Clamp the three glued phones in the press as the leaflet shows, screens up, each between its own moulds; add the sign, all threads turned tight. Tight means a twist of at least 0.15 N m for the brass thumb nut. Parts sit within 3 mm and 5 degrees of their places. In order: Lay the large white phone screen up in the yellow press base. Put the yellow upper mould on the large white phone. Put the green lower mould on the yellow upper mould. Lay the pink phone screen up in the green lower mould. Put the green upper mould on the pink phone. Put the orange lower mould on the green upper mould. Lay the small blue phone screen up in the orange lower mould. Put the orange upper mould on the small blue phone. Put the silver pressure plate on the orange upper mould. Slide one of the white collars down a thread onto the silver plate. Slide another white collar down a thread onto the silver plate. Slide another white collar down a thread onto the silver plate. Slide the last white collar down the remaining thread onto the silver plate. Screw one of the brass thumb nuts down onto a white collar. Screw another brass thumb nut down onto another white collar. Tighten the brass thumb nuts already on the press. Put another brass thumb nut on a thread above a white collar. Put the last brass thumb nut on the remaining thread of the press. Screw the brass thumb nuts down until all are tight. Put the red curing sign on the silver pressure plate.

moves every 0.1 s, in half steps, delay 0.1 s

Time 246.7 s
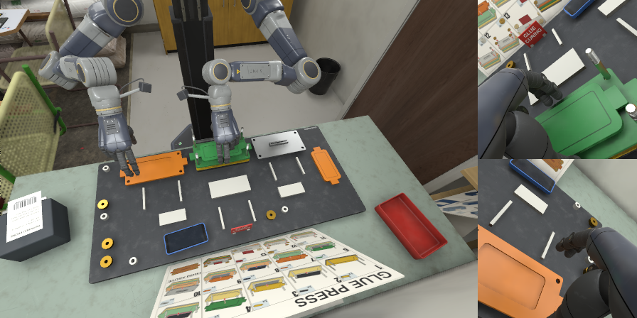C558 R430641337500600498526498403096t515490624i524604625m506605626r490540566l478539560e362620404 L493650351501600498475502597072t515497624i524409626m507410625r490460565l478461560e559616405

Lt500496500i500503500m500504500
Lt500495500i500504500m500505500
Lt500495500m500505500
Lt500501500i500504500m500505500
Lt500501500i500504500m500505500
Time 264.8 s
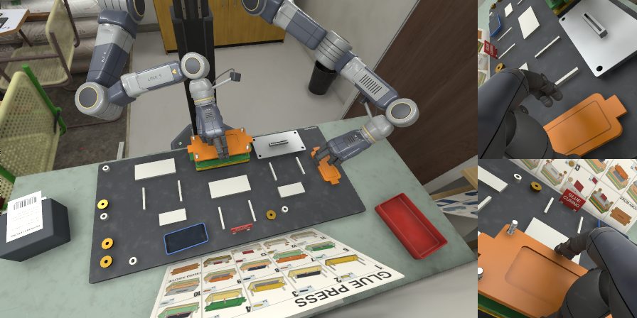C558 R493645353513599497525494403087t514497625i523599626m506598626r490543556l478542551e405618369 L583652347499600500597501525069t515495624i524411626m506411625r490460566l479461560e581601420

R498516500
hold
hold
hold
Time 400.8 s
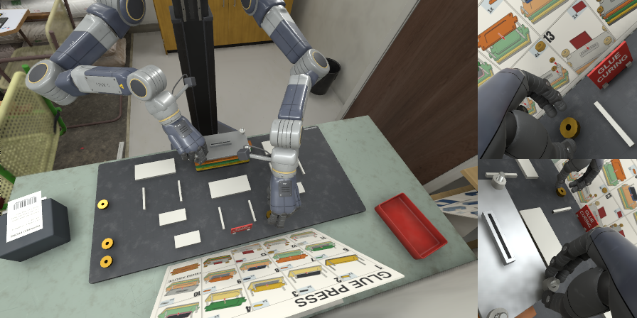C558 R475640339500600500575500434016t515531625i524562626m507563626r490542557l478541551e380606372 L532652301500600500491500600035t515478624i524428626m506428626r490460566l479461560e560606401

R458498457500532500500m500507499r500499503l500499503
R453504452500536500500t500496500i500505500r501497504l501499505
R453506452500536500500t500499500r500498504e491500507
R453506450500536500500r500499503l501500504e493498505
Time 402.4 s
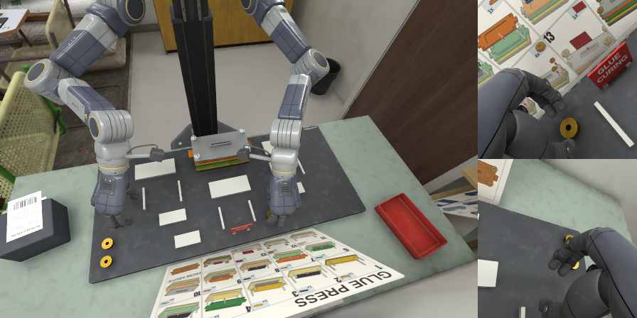C558 R436646296501600501479501402035t515522624i524572626m507572625r490540566l478539559e380605372 L532652301500600500491500600035t515478624i524428626m506428626r490460566l479461560e560605401

R455514454500536502500
R457512455500534500500
R462512461498530500500
R472512472498522500500
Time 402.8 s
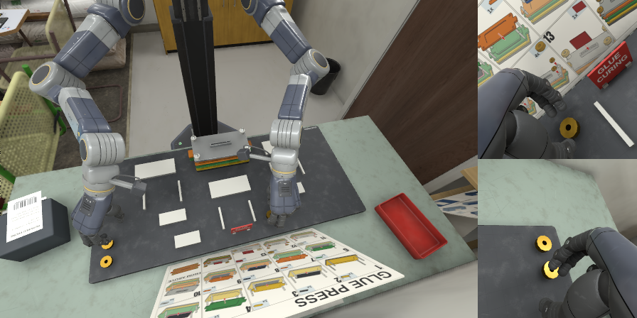C558 R426649285500600501454501411035t515522624i524572626m507572625r490540566l478539559e386604368 L532652301500600500491500600035t515478624i524428626m506428626r490460566l479461560e560606401

R483510482498516500500
R491506493
hold
hold
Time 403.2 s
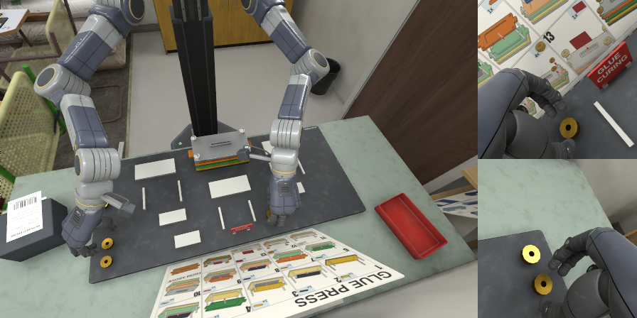C558 R421652280500600500443500418035t515522624i524572626m507572625r490540566l478539559e389604366 L532652301500600500491500600035t515478624i524428626m506428626r490460566l479461560e561606401

R500498502
R500500502500502500500t500504500i500495500m500496500 L500500502t500495500i500506500m500505500
R502510500t500505500m500495500 L500512502i500507500m500506500
R504522497500500500500i500494500m500495500 L500524500t500495500i500507500m500506500
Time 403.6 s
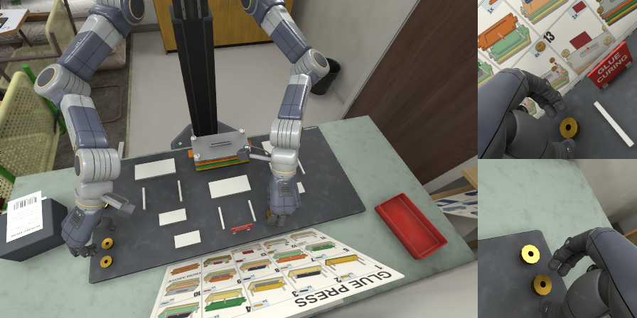C558 R421652280500600500442500418033t515523624i524571626m507571625r490540566l478539559e390604366 L532652301500600500491500600033t515477625i524430626m506429626r490460566l479461560e560606401

R504528497t500504500i500494500m500495500 L502528500t500495500i500507500m500506500
R504524499t500504500i500494500m500495500 L502524500t500496500i500507500m500506500
R502514502t500504500i500499500m500498500e506498497 L503514504t500496500i500502500m500500499
Rt500504499i500498499m499498499 Lt500492498i499505498m500503498r500500499l500500499
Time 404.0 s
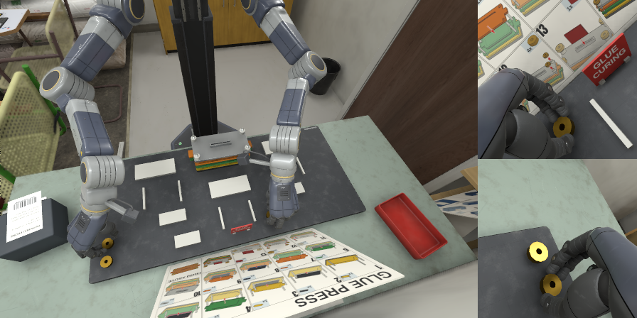C558 R422658279500600500442500418022t515528624i524564626m507565626r490540566l478539559e391606366 L532657300500600500491500600021t515473625i524437626m506436626r490460566l479461560e559608401

Rt501511497i499494498m499494497r500500498l501500498 Lt501485496i498509497m500507497r500500497l500500497
Rt501518494i499491497m499491496r500500497 L501504504t502479493i498512496m499511496l501500497
Rt501519494i498491497m500491496r500500497l501500497 Li498512496r500500497
Rt501519494i498490497m500490496r500500497 Lr500500497l501499497
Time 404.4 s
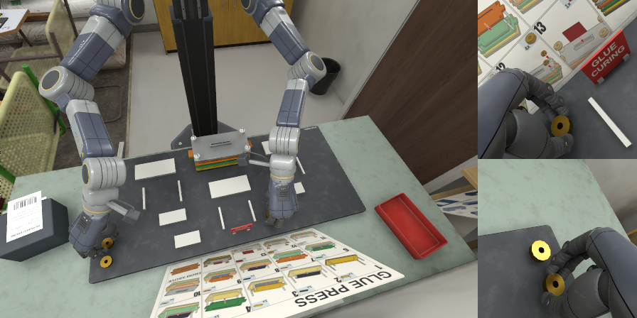C558 R422658279500600500442500418019t516529624i524563625m506564625r490540564l479539558e391606366 L532658301500600500491500600019t515471625i524438626m506436625r490460563l479461558e559608401

Rr500500497l501500498
Rr500500497l500500498 Lr500500497l500500498
Rr500500497l500500498 Lr500500497l500500498
hold
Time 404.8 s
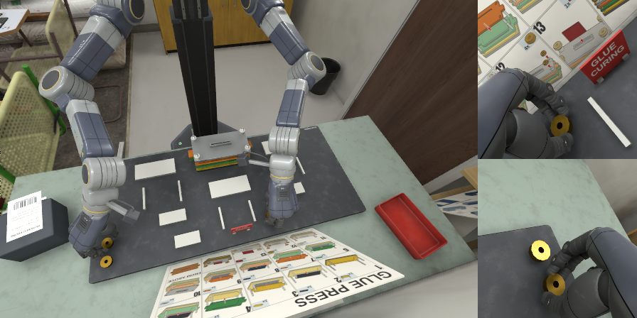C558 R422658279500600500442500418018t515530624i523562625m506564625r490540560l479539555e391606366 L532658301500600500491500600018t515471624i525438626m505436625r490460560l479461555e559608401

Ri499491497r500501498l500501498
Lr500499498l500499498
hold
Rr499501499l500501499
R502498502 Lr499499499l500499499
hold
Rr500501499l500501499
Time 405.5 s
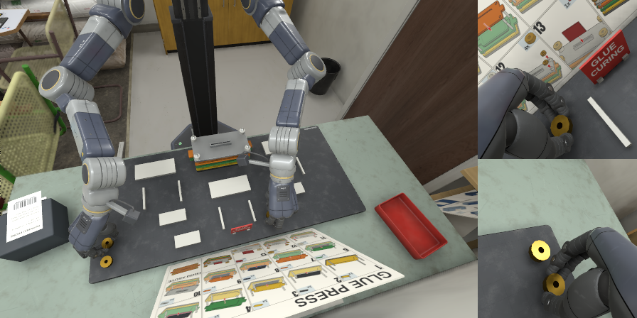C558 R422658279500600500442500418018t515530624i524562625m506564625r490541557l478541552e391606366 L532658301500600500491500600018t515471624i525438626m505436625r490459556l478459551e559608401

Lr500498499l500499500
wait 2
R503484504500498500500 L503488504
R505470507500494500500 L501474510
R513466522500484500500 L492458531
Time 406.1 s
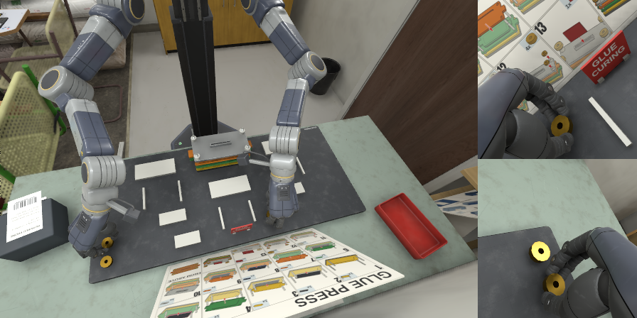C558 R422656279500600500443500418018t515530624i524562625m506564625r490542556l478542551e391605366 L532656301500600500491500600018t515471624i525438626m505436625r490457555l478458551e559608401

R524470539500472500500 L484448557e535492521
R529472550500464500500 L478446574500502500500e540494529
R534474552500462500500 L477446582500504500500i497512496m501510497e537498531
R533476550500464500500 L476448586e533500532
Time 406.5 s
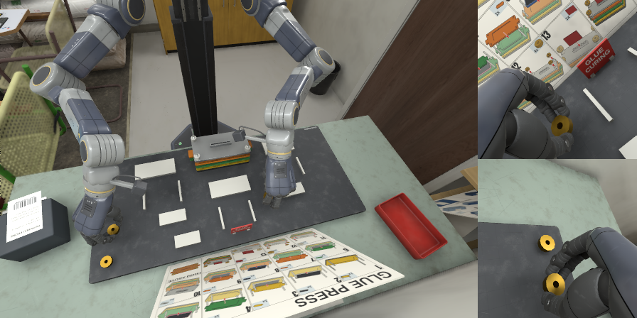C558 R428650287500600500463500407018t515530624i524562625m506564625r490542556l478542551e384606370 L528646313500600499492501600018t515471624i525438626m505436625r490457555l478458551e566607406

R534478552500464500500 L474452588e528498528
R535478552500462500500 L472454591502502500500e524498525
R535478552500462500500 L472456591e521496521
R534480552502462500500 L474464588502502500500e517498520
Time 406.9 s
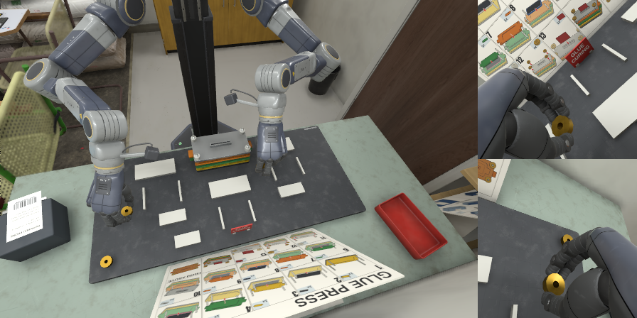C558 R435645298500600499491499400018t515530624i524562625m506564625r490542556l478542551e377607375 L522635333500600499494501600019t515471624i524438626m506436626r490457555l478458551e573607413

R534480552502462500500 L477474580e512500516
R534480552500464500500 L482492559e508504513
R534480552500464500500 L489506540
R535480552500462500500 L495506521
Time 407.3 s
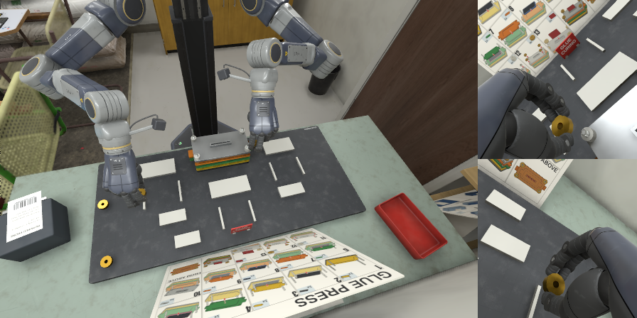C558 R443641310500600500519500402018t515530624i524562625m506564625r490542556l478542551e373606378 L518631347500600499494501600019t515471624i524438626m506436626r490457555l478458551e576607417

R535480552500462500500e489492506
R534480552502464500500e490490503
R534482552502464498500e492494503
R535482552500462498500 L500500502500502500500
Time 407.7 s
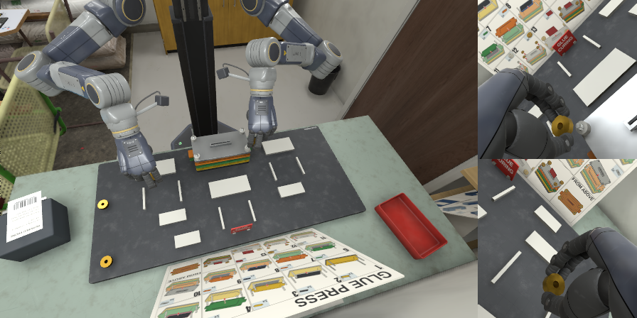C558 R450637321499600500546500411018t515530624i524562625m506564625r490542556l478542551e370605380 L517632349500600500494500600019t515471624i524438626m506436626r490457555l478458551e577608418

R534482554500462500500
R534482554500464500500 L500498502
R534484554502464500500
R536486554502462500500
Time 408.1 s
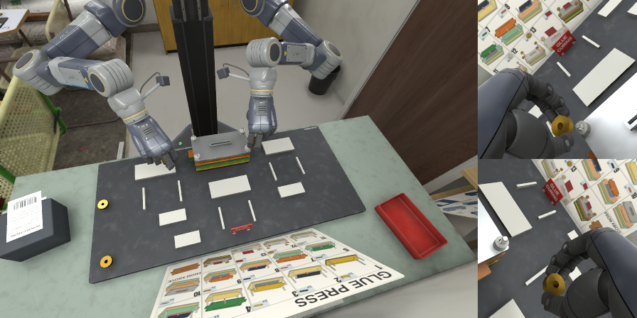C558 R458634333500600499570500428018t515530624i524562625m506564625r490542556l478542551e369604380 L517632349500600500495500600019t515471624i524438626m506436626r490457555l478458551e577608418

R536488554500462500500
R536488554500462500500e509492489
R536488554500464500500
R533494550500466500500
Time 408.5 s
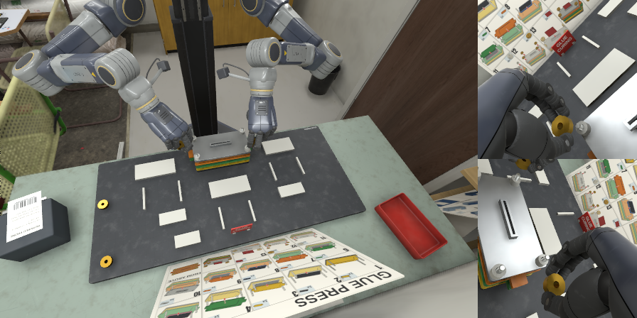C558 R465631344500600500587500451018t515530624i524561625m506564625r490542556l478542551e371603378 L517632349500600500495500600019t515471624i524438626m506436626r490457555l478458551e577608418

R529498546502468500500
R521504535502474500500
R515508522500482500500
R508506511
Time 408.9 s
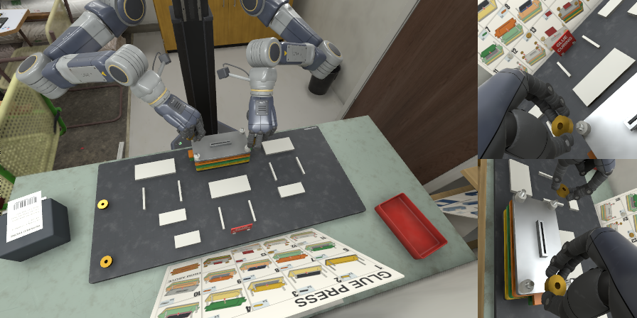C558 R471631353500600500596500472017t515530624i524560624m506564625r490542556l478542551e374604376 L518632349500600500495500600019t515471624i524438626m506436626r490457555l478458551e577608418

hold
Lt503481494m500510496
Rt500519493i499494498r500501499
hold
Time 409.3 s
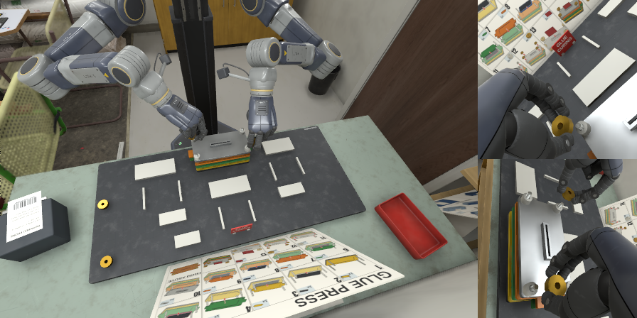C558 R472632353500600500596500474017t515530624i524560625m506564625r490542556l478542551e375604376 L517632349500600500495500600019t516471624i524438626m506436626r490457555l478458551e577608418

hold
R498500502
hold
hold
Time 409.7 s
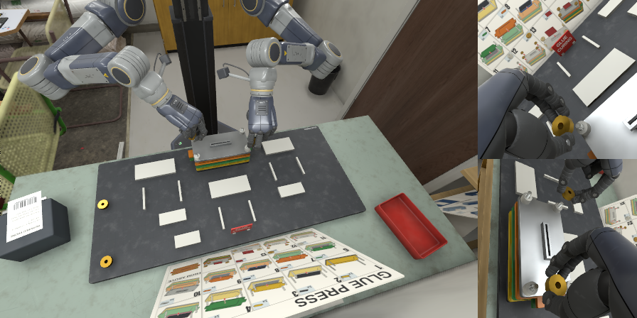C558 R472632353500600500596500473017t515531623i524560625m506565625r490543556l478542551e374604376 L518632349500600500495500600019t517471624i524438626m506436625r490457555l478458551e577608418

hold
R500504514 L492506501
R499510524 L484512502
R499512522 L486514502
R500512516 L492512501t500480493
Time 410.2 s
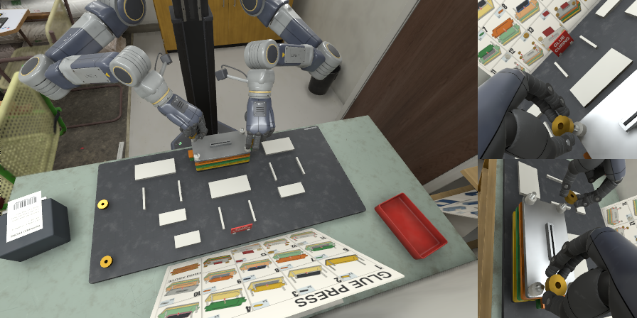C558 R472633356500600500596500473017t515531623i524560625m506565625r490543556l478542551e374605377 L516634349500600500495500600019t517471624i524438626m506436625r490457555l478458551e576609418

R501512510e497504505 L496512503
R500512502e498502502 L498514502
R500508500e500502500 L498514502
Rt502518495m500488496 L498514502
